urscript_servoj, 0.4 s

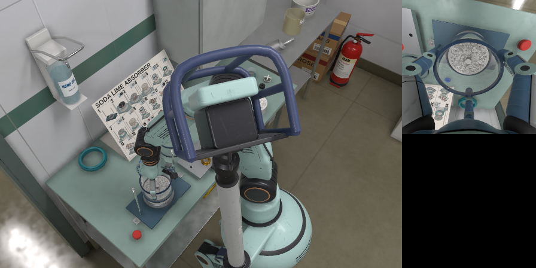R joints -28 6 130 -8 37 -36, 294 158 139, 0 -1 -100, 36 93 -1, 113, tips 0 -66 147, 56 32 147, -55 32 147. Torso joints 247. Base. Camera -225 551 1283, 37 -47 -80, -78 -62 0
servoj([-0.4826, 0.0987, 2.2618, -0.1353, 0.6455, -0.6205])
rq_move(52)
set_thumb([0.000, -0.066, 0.147])
set_index([0.056, 0.032, 0.147])
set_middle([-0.055, 0.032, 0.147])
set_torso([0.247])
set_base([0.000, 0.000, 0.0000])

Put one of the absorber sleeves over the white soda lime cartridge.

servoj([-0.4803, 0.1220, 2.2719, -0.1416, 0.6117, -0.6150])
rq_move(79)
set_thumb([0.000, -0.048, 0.148])
set_index([0.033, 0.020, 0.147])
set_middle([-0.031, 0.018, 0.146])
